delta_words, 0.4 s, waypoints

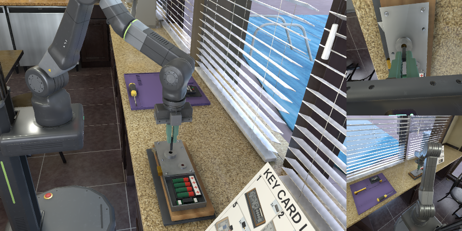R 22 551 786, 0 100 0, 98 0 21, 7. Base. Camera 1544, 3 51 86, 100 -5 0

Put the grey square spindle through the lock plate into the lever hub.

R down 2 near 1 ccw 1 close 7 B500500500
